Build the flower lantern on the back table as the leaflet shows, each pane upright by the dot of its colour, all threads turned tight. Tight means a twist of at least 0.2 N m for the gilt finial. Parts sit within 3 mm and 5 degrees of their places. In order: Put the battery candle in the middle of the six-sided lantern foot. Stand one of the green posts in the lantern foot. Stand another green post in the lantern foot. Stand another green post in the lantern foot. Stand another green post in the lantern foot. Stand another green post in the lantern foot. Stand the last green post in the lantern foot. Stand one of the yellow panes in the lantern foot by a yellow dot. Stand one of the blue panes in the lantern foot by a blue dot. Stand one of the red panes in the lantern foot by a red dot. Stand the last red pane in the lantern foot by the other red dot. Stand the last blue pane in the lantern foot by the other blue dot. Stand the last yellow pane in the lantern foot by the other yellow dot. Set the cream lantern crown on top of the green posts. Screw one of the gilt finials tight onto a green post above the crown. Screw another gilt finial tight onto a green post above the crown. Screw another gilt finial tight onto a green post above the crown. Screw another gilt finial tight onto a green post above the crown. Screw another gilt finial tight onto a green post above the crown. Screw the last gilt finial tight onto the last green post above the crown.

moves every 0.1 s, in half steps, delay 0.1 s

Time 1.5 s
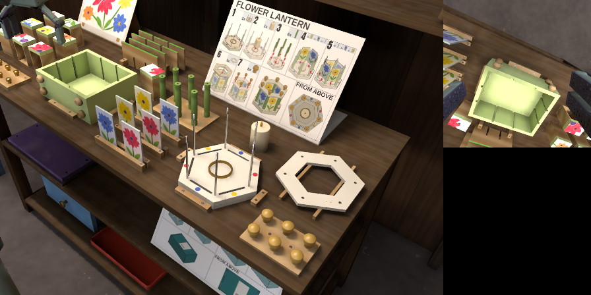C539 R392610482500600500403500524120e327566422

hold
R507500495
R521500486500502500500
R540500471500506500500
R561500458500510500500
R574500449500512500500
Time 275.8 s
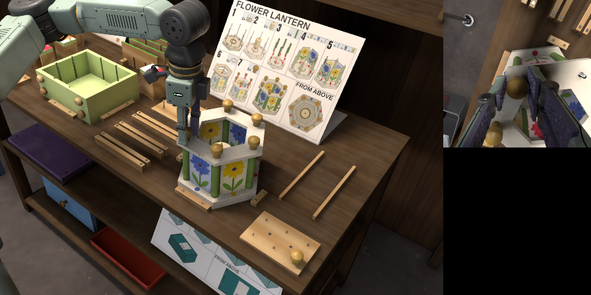C539 R486633427499600500525500597031e406588464

R500500500500482500500
R500500500500436500500
R500500500500398500500
R500500500500384500500
R500500500500380500500
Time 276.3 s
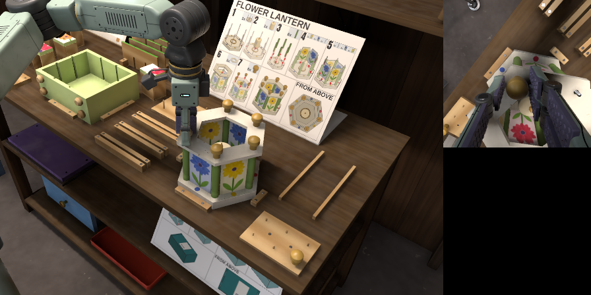C539 R486633427499600500483500599032e405585463

R500500500500378500500
R500500500500378500500
R500500500499380499500
R500500500499380499500
R500498500500382500500
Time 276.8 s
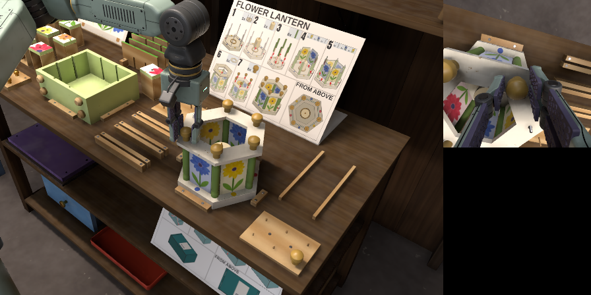C539 R486633427500600499404500528032e403577462

R500500500500380500500
R500500500500380500500e498486496
R500500500500380500500
R501500501499380499500e500502500
R500500500500380500500e499504501
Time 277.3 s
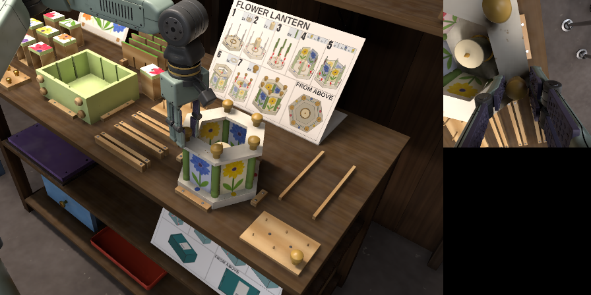C539 R487633427500600500432500427032e402570460

R500500500500380500500e501504501
R500500500500378500500e500500500
R500500500500378500500e499494499
R499500501500378500500e500500500
R500500500500380500500e499494499
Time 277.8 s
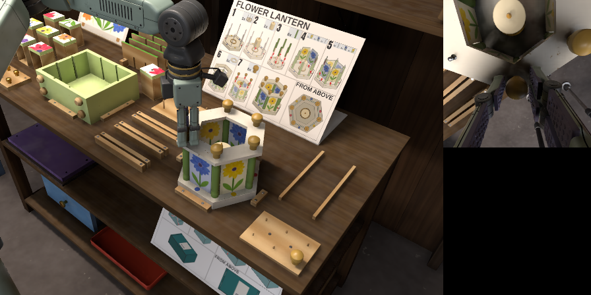C539 R487633427501600500536500407032e402570460

R500500500499380499500e501506501
R500500500500378500500e500498500
R499500501499400501468
R500500500500442500500
hold
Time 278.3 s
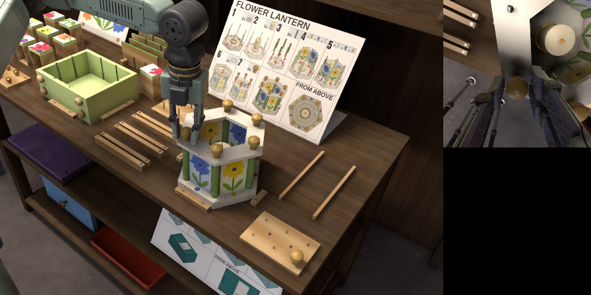C539 R486633427500600500599500485031e402569459

R500500500500498500500
hold
hold
R500500500500520500500
R500500500500564500500
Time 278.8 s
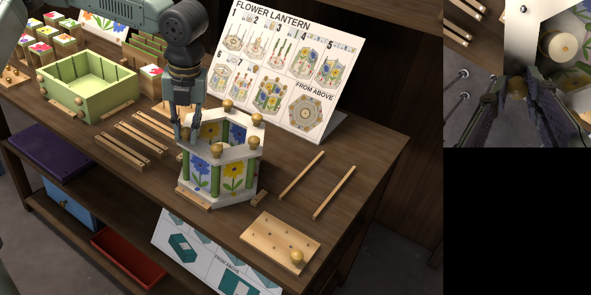C539 R486633427500600501600500493023e402568459

R500500500500602500500
R500500500500616500500
R501500499500620500500e505544513
R501500499500622500500
R501500499500620500500
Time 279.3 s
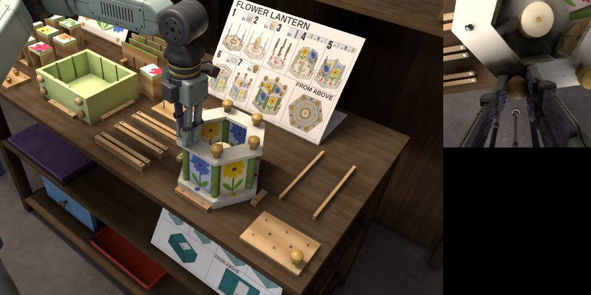C539 R486633427501600500560500420023e403576462

R501500499500622500500
R501500499500620500500
R501500499500622500500
R500500497500622500500
R500500497500622500500e500510503
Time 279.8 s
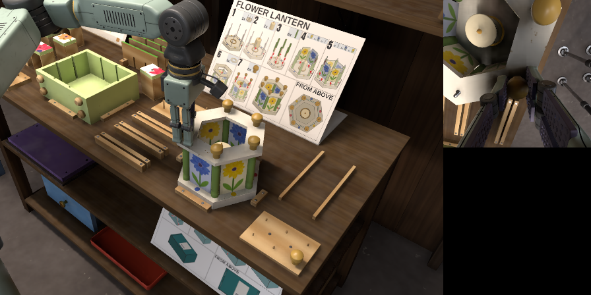C539 R487633427500600500455500411023e404584463

R499500499500622500500e496500502
R499500499500620500500
R499500499500622500500e500498500
R499500499499622499500e496490499
R499500499499622499500
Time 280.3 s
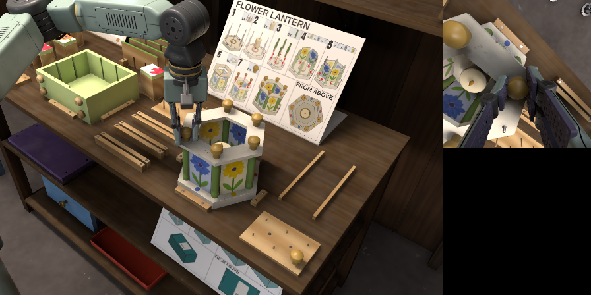C539 R487633427500600500400500500023e405586464

R499500499500620500500e499504501
R499500499500620500500e499490499
R499500499500620500500
R499500499500622500500
R500500500499622499500
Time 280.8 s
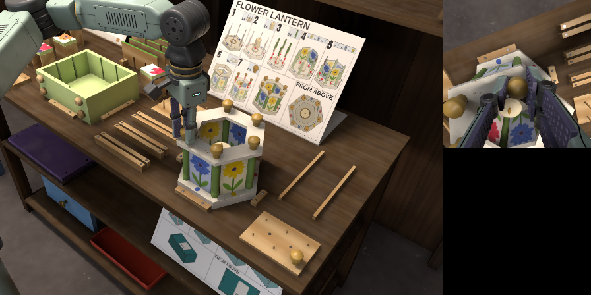C539 R486633427499600500456500590023e405586463

R500500500499604499500
R500500500500558500500
R500500500500518500500
hold
hold
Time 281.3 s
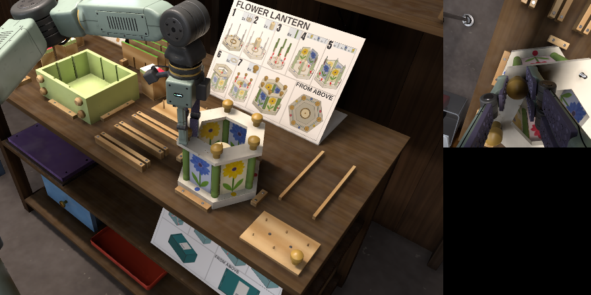C539 R486633427499600500525500597023e406590464

R500500500500500500510
R500500500500500500509
hold
hold
R500500500500482500500
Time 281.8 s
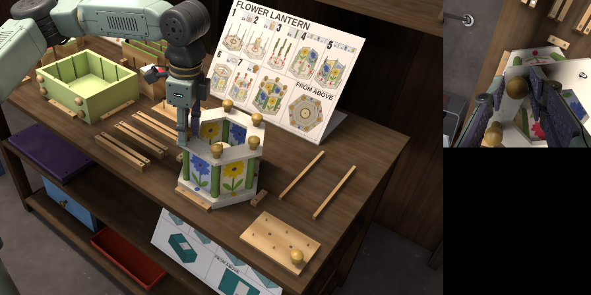C539 R486633427499600500525500597032e406590464

R500500500500436500500
R500500500500398500500
R499500499500382500500
R500500500500378500500
R500500500499380499500
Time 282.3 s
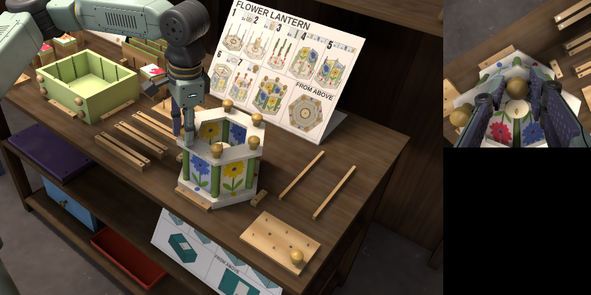C539 R486633427499600500452500588032e405586463

R500500500499380499500
R500500500500380500500
R500498500500378500500
R500500500499378501500
R501500501500378500500
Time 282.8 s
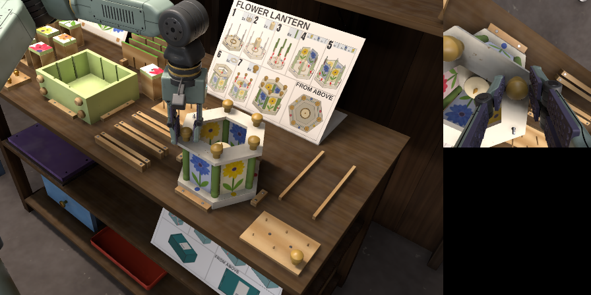C539 R486633427500600500400500496032e403578462

R501500501500380500500
R500500500500380500500e494472492
R500500500499380499500e496494499
R500500500499378499500e497494497
R500500500500378500500e500506503
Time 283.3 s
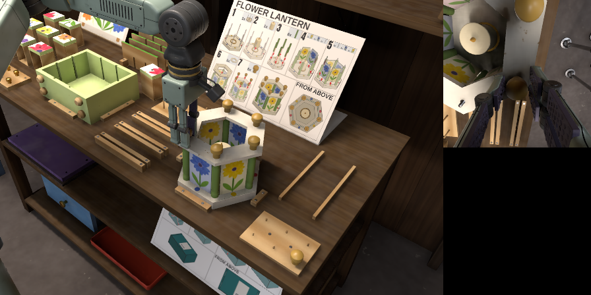C539 R487633427501600500459500409032e402570460

R500500500500380500500
R500500500500380500500e501504501
R499500501499380501500e500502500
R499500501499380501500e500502500
R499500501500378500500e500500500
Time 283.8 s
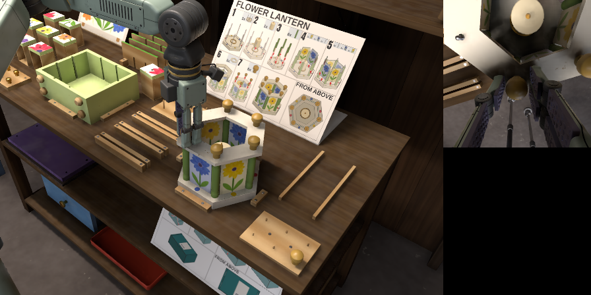C539 R487633427501600500555500416032e402570460

R500500500500380500500e501494499
R500500500500396500468e503510503
R500500500500444500500
R500500500500484500500
hold
